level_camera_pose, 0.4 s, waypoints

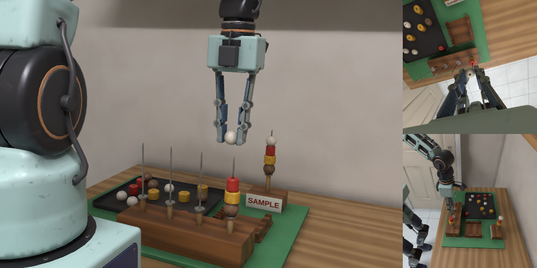R 65 162 752, -1 100 0, 91 1 -42, 27. Base. Camera 1256, 1 22 98, 100 -3 0
R516540438499600500591501458027 B500500500

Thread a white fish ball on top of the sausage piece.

R518544436500600499591500458025
